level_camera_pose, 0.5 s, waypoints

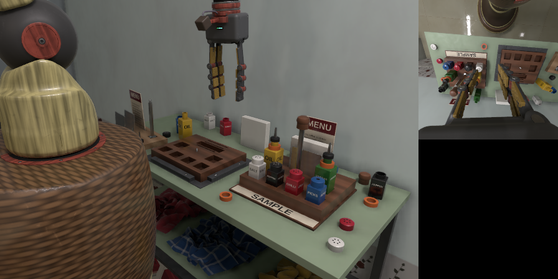R 49 182 781, 6 100 3, -78 3 62, 52. Base. Camera 460, 0 37 93, 100 -1 0
R512545445506600503422503562052 B500500500

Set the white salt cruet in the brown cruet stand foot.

R508548496510599507427502568052
